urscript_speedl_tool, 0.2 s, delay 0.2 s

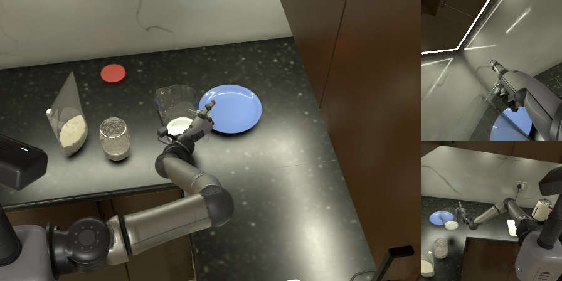R -14 1283 1082, -6 -10 99, 99 -15 5, 0, tips 56 80 66, 19 36 50, 4 37 46, -10 36 43. Camera 1490, 1 80 60, 100 -1 0

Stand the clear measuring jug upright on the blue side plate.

speedl(in_tool([0.008, 0.176, 0.128, -0.43, 0.16, 0.10]), a=5)
rq_move(255)
set_thumb([0.000, 0.000, 0.000])
set_index([0.000, 0.000, 0.000])
set_middle([0.000, 0.000, 0.000])
set_ring([0.000, 0.000, 0.000])
